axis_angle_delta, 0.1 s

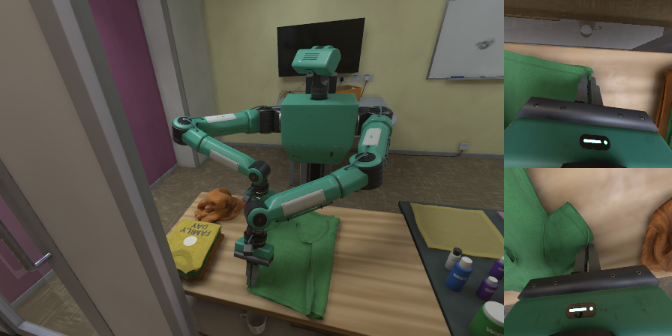R 447 -189 814, 0 1 -100, -11 -99 0, 4. L 749 -144 817, 38 -4 -93, -12 -99 -1, 4. Base. Camera 1183 34 1458, -83 -28 -48, -28 96 -7

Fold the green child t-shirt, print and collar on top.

right position: 0.1 0.4 -0.2; rotation: -0.95 0.31 0.02 0.4; gripper: 0.0
left position: 0.1 0.4 -0.3; rotation: 0.02 0.82 0.57 0.2; gripper: 0.6
base: 0.0 0.0 0.0
